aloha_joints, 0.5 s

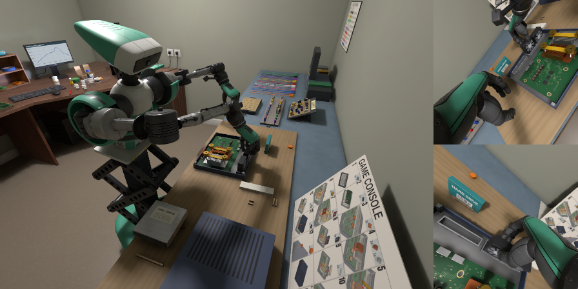R joints 109 7 -102 82 69 -72 81, 556 91 81, -11 1 -99, 99 0 -11, 20, tips 15 29 124, 23 64 125, 6 64 125, -10 42 56, -22 42 51. L joints 145 107 -118 134 88 -73 5, 399 321 163, 1 0 -100, -91 42 0, 32, tips 15 -23 124, 24 -70 125, 6 -70 125, -10 -40 66, -21 -39 60. Torso joints 204. Base. Camera 698 -702 644, -29 78 -55, 94 34 -1
[2.536, 1.863, -2.063, 2.333, 1.542, -1.266, 0.095, 0.33, 0.015, -0.023, 0.124, 0.024, -0.070, 0.125, 0.006, -0.070, 0.125, -0.010, -0.040, 0.066, -0.021, -0.039, 0.060, 1.897, 0.123, -1.787, 1.431, 1.213, -1.261, 1.410, 0.21, 0.015, 0.029, 0.124, 0.023, 0.064, 0.125, 0.006, 0.064, 0.125, -0.010, 0.042, 0.056, -0.022, 0.042, 0.051, 0.204, 0.000, 0.000, 0.000]

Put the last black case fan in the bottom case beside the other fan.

[2.536, 1.862, -2.064, 2.333, 1.541, -1.266, 0.096, 0.34, 0.016, -0.023, 0.124, 0.024, -0.071, 0.126, 0.006, -0.070, 0.125, -0.010, -0.040, 0.066, -0.021, -0.039, 0.059, 1.910, 0.151, -1.836, 1.569, 1.057, -1.251, 1.570, 0.05, 0.016, 0.045, 0.120, 0.023, 0.058, 0.123, 0.006, 0.056, 0.122, -0.010, 0.042, 0.056, -0.021, 0.042, 0.051, 0.204, 0.000, 0.000, 0.000]
